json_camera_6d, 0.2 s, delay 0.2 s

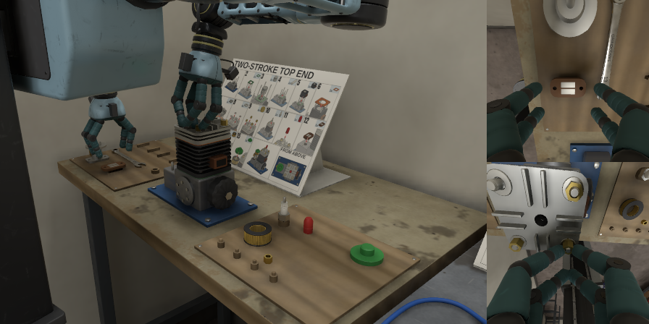R -101 -79 851, -22 97 12, 71 24 -66, 7, tips 18 -11 131, 19 12 131, -19 6 131, -19 -5 131. L -341 -36 1122, 0 94 34, 76 -22 61, 64, tips 18 40 131, 19 -40 131, -19 -40 131, -19 40 131. Base. Camera 412, 0 -94 -34
{"right": {"position": [-0.101, -0.079, 0.851], "rotation": [0.668, 0.059, 0.742, 0.712, 0.239, -0.660], "gripper": 0.007, "thumb": [0.018, -0.011, 0.131], "index": [0.019, 0.012, 0.131], "middle": [-0.019, 0.006, 0.131], "ring": [-0.019, -0.005, 0.131]}, "left": {"position": [-0.341, -0.036, 1.122], "rotation": [-0.649, -0.256, 0.716, 0.761, -0.224, 0.609], "gripper": 0.064, "thumb": [0.018, 0.040, 0.131], "index": [0.019, -0.040, 0.131], "middle": [-0.019, -0.040, 0.131], "ring": [-0.019, 0.040, 0.131]}, "base": [0.000, 0.000, 0.000]}

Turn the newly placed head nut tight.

{"right": {"position": [-0.103, -0.082, 0.857], "rotation": [0.892, 0.181, 0.413, 0.345, 0.316, -0.884], "gripper": 0.000, "thumb": [0.019, 0.002, 0.125], "index": [0.019, -0.007, 0.121], "middle": [-0.019, -0.016, 0.119], "ring": [-0.019, 0.016, 0.119]}, "left": {"position": [-0.341, -0.036, 1.122], "rotation": [-0.649, -0.257, 0.716, 0.761, -0.224, 0.609], "gripper": 0.064, "thumb": [0.018, 0.040, 0.131], "index": [0.019, -0.040, 0.131], "middle": [-0.019, -0.040, 0.131], "ring": [-0.019, 0.040, 0.131]}, "base": [0.000, 0.000, 0.000]}
